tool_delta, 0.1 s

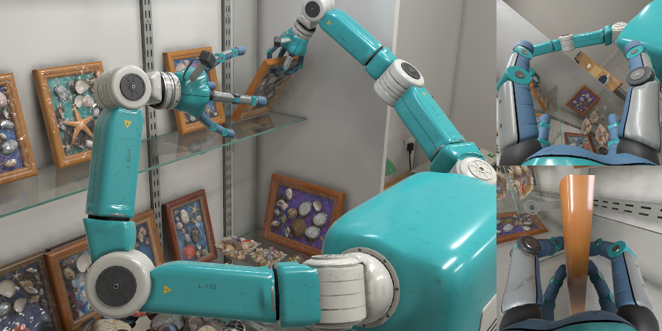R 84 256 1606, -46 80 39, 2 -43 90, 31, tips 0 -28 122, 16 0 120, 0 16 120, -29 0 121. L -24 202 985, 78 15 60, 61 2 -79, 126, tips 0 73 123, 73 0 123, 0 -73 123, -73 0 123. Camera 837, 0 32 95, 100 -1 0

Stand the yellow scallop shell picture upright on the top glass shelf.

R506507499498503499503t500498500i501500500m500501500r499500500 L500500500
